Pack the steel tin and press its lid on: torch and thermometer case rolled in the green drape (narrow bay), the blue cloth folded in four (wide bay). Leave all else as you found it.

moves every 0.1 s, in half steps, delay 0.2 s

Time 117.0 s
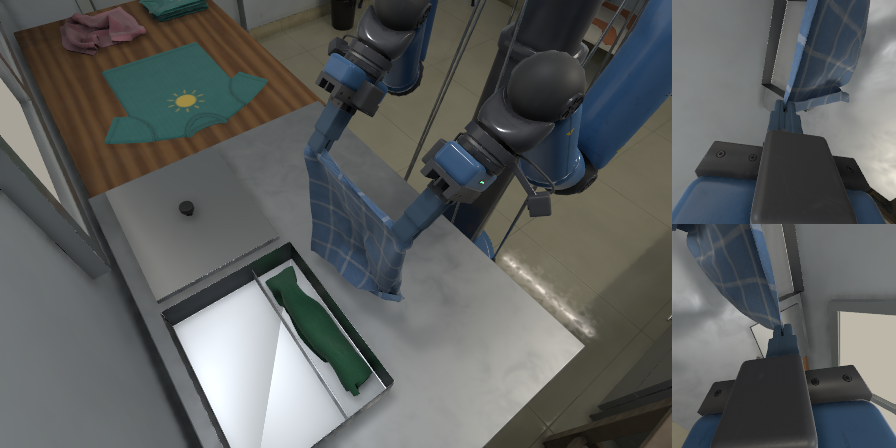C554 R495608363450574455436433462002e537625440 L524608322441574467557567548004e603624371

hold
hold
hold
hold
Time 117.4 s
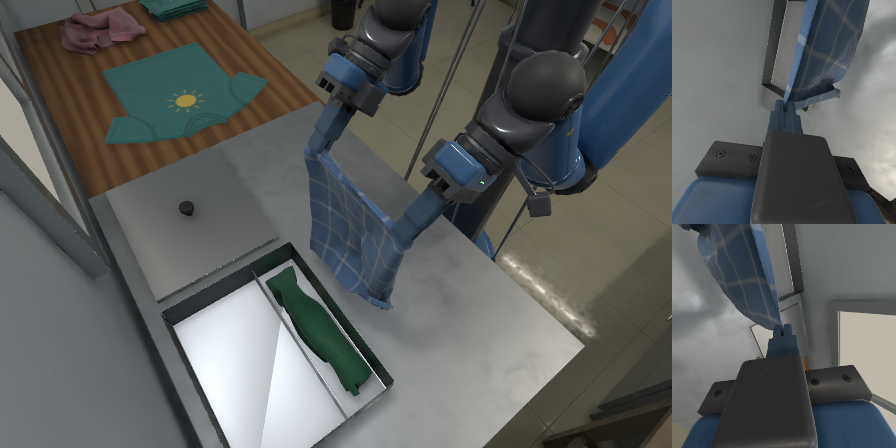C554 R495608363450574455436433462002e537625440 L524608322441574467557567548004e603624371

hold
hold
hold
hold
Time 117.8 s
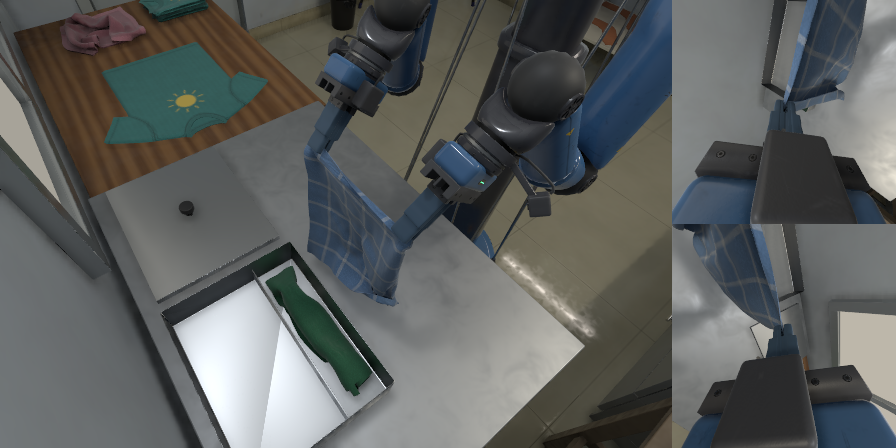C554 R495608363450574455436433462002e537625440 L524608322441574467557567548004e603624371

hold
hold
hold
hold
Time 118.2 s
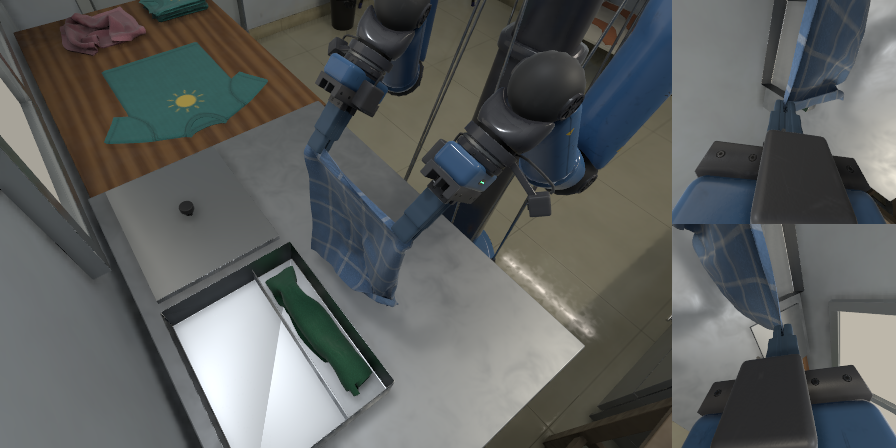C554 R495608363450574455436433462002e537625440 L524608322441574467557567548004e603624371

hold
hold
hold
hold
